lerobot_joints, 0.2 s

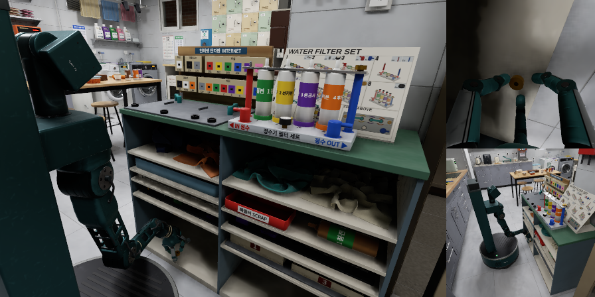R joints -15 8 71 -43 -46 -114, 501 46 50, 17 -3 -99, -87 46 -16, 44, tips 0 -30 152, 27 16 153, -26 15 152. Torso joints 51. Base. Camera -303 -549 983, 86 37 -35, 40 -92 2
{"j1.pos": -15.0, "j2.pos": 8.0, "j3.pos": 70.7, "j4.pos": -43.1, "j5.pos": -45.6, "j6.pos": -114.4, "grip.pos": 30, "thumb_x.pos": 0.0, "thumb_y.pos": -30.1, "thumb_z.pos": 152.4, "index_x.pos": 27.3, "index_y.pos": 15.8, "index_z.pos": 153.1, "middle_x.pos": -25.7, "middle_y.pos": 14.8, "middle_z.pos": 152.3, "t1.pos": 50.7, "forward.pos": 0.0, "left.pos": 0.0, "turn_left.pos": 0.0}

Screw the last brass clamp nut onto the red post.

{"j1.pos": -12.6, "j2.pos": 9.7, "j3.pos": 68.9, "j4.pos": -36.5, "j5.pos": -43.0, "j6.pos": -124.7, "grip.pos": 32, "thumb_x.pos": 0.0, "thumb_y.pos": -30.2, "thumb_z.pos": 152.4, "index_x.pos": 30.1, "index_y.pos": 17.7, "index_z.pos": 153.1, "middle_x.pos": -26.0, "middle_y.pos": 14.9, "middle_z.pos": 152.3, "t1.pos": 50.6, "forward.pos": 0.0, "left.pos": 0.0, "turn_left.pos": 0.0}
